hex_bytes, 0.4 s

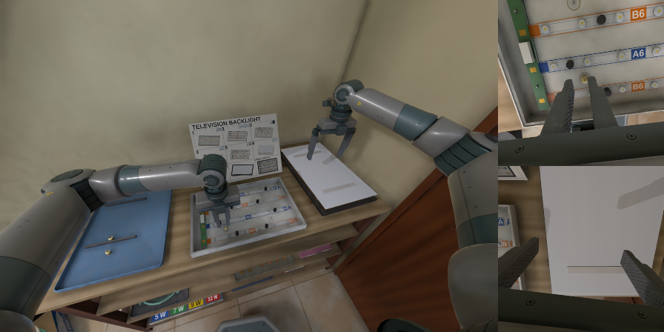R 327 437 570, 0 100 0, 99 0 14, 128. L -95 555 321, 0 100 0, 97 0 25, 23. Base. Camera 610, 0 66 75, 100 0 0

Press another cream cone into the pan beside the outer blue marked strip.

7FE7FD7FE8008008000009463C0769800800800D2D800800800
